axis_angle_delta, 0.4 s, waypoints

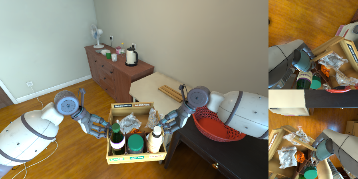R 574 -64 1003, -21 85 -48, 9 -47 -88, 4, tips 20 52 151, 29 75 154, 5 78 154. L 519 197 1006, 19 -86 -47, 11 -46 88, 6, tips 20 -49 152, 28 -74 153, 4 -76 153. Base. Head 8 36. Camera 147 13 1541, 80 11 -59, 14 -99 0

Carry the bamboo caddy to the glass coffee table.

right position: 0.1 -0.5 0.6; rotation: 0.62 0.54 -0.57 0.5; gripper: 0.0; thumb: 0.6 2.5 -1.1; index: 0.0 -2.1 -0.9; middle: 0.1 -1.3 -0.5
left position: -0.2 0.3 0.6; rotation: -0.70 -0.49 0.52 0.3; gripper: 0.0; thumb: 0.3 -2.3 -0.9; index: 0.1 2.1 -0.9; middle: 0.1 1.3 -0.6
base: 0.2 0.1 1.0
